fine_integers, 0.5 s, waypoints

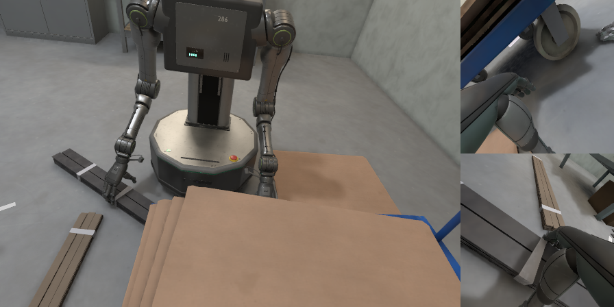R 281 -371 38, -7 12 -99, 90 -42 -11, 114, tips 18 -20 143, 24 137 142, 5 133 145, -15 133 140, -33 129 118. L 372 308 99, 4 4 -100, -100 0 -4, 114, tips 18 20 143, 25 -132 144, 5 -132 145, -15 -133 141, -33 -130 117. Camera 1204 99 1125, -77 3 -63, -5 99 12
28132,-37138,3816,-25374,-16042,-128,11420,1793,-2029,14254,2394,13705,14191,486,13315,14456,-1500,13300,14010,-3322,12895,11840,37216,30774,9853,-21880,21766,42,11420,1777,2037,14271,2498,-13153,14428,479,-13209,14477,-1487,-13284,14054,-3319,-13002,11741

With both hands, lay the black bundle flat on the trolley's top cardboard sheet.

23541,-40414,3643,-25085,-16625,234,11420,1794,-2074,14213,2581,12597,14555,507,13169,14485,-1497,13295,14010,-3355,12943,11744,37216,30783,9862,-21884,21771,43,11420,1786,1970,14276,2496,-13221,14371,480,-13226,14474,-1496,-13299,14069,-3336,-13058,11706
